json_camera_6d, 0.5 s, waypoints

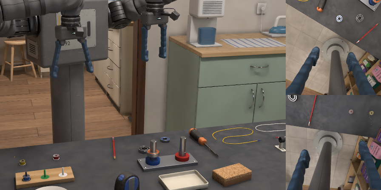R -245 -80 1475, -3 95 32, -81 17 -56, 124. L 40 -147 1576, -1 95 32, -78 19 -60, 70. Camera 668, 3 -95 -32
{"right": {"position": [-0.245, -0.080, 1.475], "rotation": [0.586, 0.273, -0.763, -0.810, 0.167, -0.562], "gripper": 0.124}, "left": {"position": [0.040, -0.147, 1.576], "rotation": [0.628, 0.254, -0.735, -0.778, 0.189, -0.600], "gripper": 0.070}}

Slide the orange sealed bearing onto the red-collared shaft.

{"right": {"position": [-0.245, -0.080, 1.475], "rotation": [0.586, 0.273, -0.763, -0.810, 0.168, -0.562], "gripper": 0.124}, "left": {"position": [0.036, 0.014, 1.420], "rotation": [0.706, 0.188, -0.683, -0.708, 0.213, -0.673], "gripper": 0.070}}
